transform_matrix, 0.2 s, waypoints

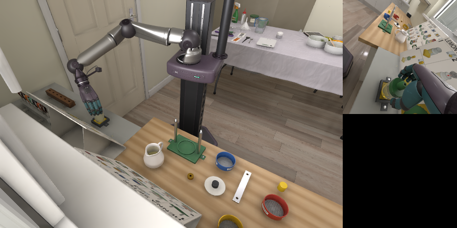R 474 -360 95, 0 0 -100, 48 87 0, 61, tips 15 9 124, 21 84 125, 4 85 126, -13 85 121, -28 87 109. Base. Camera 1053 343 771, -69 -31 -66, -41 91 0
matrix: -0.875 0.484 0.004 0.474 0.484 0.875 0.003 -0.360 -0.002 0.004 -1.000 0.095; gripper: 0.061; thumb: 0.015 0.009 0.124; index: 0.021 0.084 0.125; middle: 0.004 0.085 0.126; ring: -0.013 0.085 0.121; little: -0.028 0.087 0.109
base: 0.000 0.000 0.000

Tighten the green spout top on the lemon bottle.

matrix: -0.874 0.485 0.001 0.474 0.485 0.874 0.004 -0.360 0.001 0.004 -1.000 0.096; gripper: 0.032; thumb: 0.015 0.022 0.124; index: 0.021 0.071 0.125; middle: 0.004 0.071 0.125; ring: -0.013 0.071 0.121; little: -0.027 0.074 0.109
